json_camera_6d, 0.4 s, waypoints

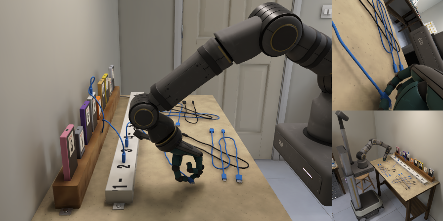R 58 172 748, 8 99 12, 90 -13 42, 2, tips 15 28 90, 17 48 91, 6 37 54. Base. Camera 1243, 1 -95 -33
{"arm": {"position": [0.058, 0.172, 0.748], "rotation": [-0.428, -0.076, 0.901, 0.900, -0.130, 0.416], "gripper": 0.002, "thumb": [0.015, 0.028, 0.090], "index": [0.017, 0.048, 0.091], "middle": [0.006, 0.037, 0.054]}, "base": [0.000, 0.000, 0.000]}

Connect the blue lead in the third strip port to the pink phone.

{"arm": {"position": [0.049, 0.138, 0.736], "rotation": [-0.798, -0.223, 0.559, 0.584, -0.060, 0.810], "gripper": 0.000, "thumb": [0.016, 0.035, 0.087], "index": [0.017, 0.042, 0.088], "middle": [0.006, 0.038, 0.052]}, "base": [0.000, 0.000, 0.000]}
